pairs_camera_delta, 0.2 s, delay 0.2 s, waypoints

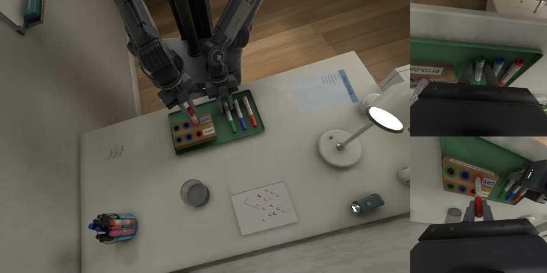R -48 -83 731, 38 59 72, 79 -61 8, 16. L 83 -114 847, 25 70 67, 96 -28 -7, 29. Base. Camera 774, -17 -35 -92

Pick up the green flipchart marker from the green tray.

R: position x=+0 y=+2 z=+19 rotation rx=-2.2 ry=+1.6 rz=-0.2 grip=+9 | L: position x=+0 y=-1 z=-1 rotation rx=+0.0 ry=+0.1 rz=+0.2 grip=-29 | base forward=+0 left=+0 turn_left=+0.0
